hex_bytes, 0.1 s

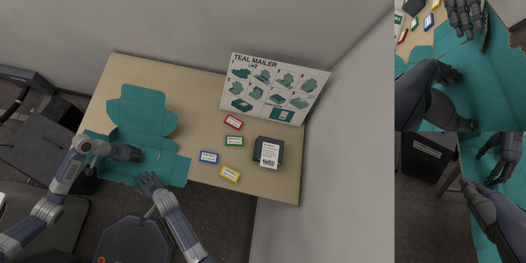R -181 991 36, 4 99 -14, -70 13 70, 30, tips 56 104 74, 27 144 97, 5 154 102, -18 145 97, -40 121 88. L -326 1016 198, 0 100 1, -100 0 7, 78, tips 15 -2 125, 21 -97 127, 4 -94 125, -12 -96 121, -28 -104 102. Base. Camera 1883, 0 95 32, 100 0 0

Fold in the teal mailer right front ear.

75C75D7C87BF80785AAE280080080080B8037EB80080080080080080080080080080080080080080080059780081E804800800800800800800800800800800800800800800800
